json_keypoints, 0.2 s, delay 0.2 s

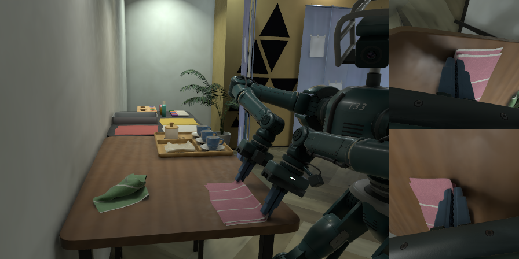R 397 -95 824, 47 -1 -88, -88 1 -47, 2. L 401 127 822, 46 1 -89, 89 -1 46, 2. Base. Camera 728 794 1185, -19 -96 -21, -98 19 2
{"right": {"points": [340.8, -93.5, 929.8, 407.1, -95.2, 829.1, 387.6, -95.1, 818.7]}, "left": {"points": [345.4, 125.6, 928.4, 410.9, 126.4, 827.3, 391.4, 126.6, 817.1]}, "base": [0.0, 0.0, 0.000]}

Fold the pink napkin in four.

{"right": {"points": [339.5, -93.3, 929.5, 404.8, -95.1, 828.3, 387.1, -95.0, 818.9]}, "left": {"points": [344.3, 124.9, 927.2, 408.9, 125.8, 825.5, 391.2, 126.0, 816.3]}}
